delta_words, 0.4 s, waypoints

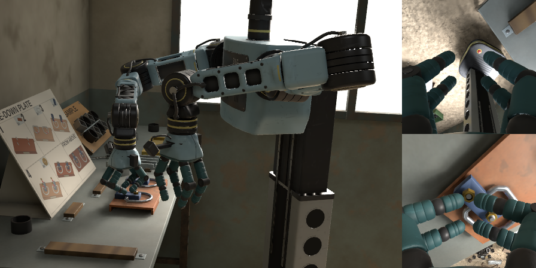R -188 510 1336, 0 100 0, 73 0 68, 9, tips 19 -12 109, 19 13 109, -19 12 109, -19 -13 109. L -26 375 987, 1 100 -1, -70 1 72, 33, tips 19 25 131, 19 -25 131, -19 -25 131, -19 25 131. Base. Camera 546, 1 24 97, 100 -4 0

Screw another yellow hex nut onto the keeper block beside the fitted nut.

R left 14 near 5 cw 46 close 9t500503500i500495500m500493500r500507500 L open 1t500500500i500500500m500499500r500500500 B500500500
